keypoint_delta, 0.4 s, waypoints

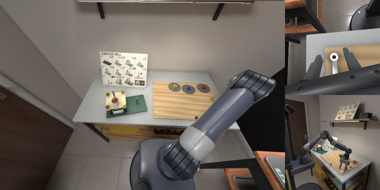R 606 627 312, 8 87 -50, -99 0 -16, 52. Base. Camera 680, 0 78 62, 100 0 0

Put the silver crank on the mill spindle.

R500530501488500499513501503 B500500500
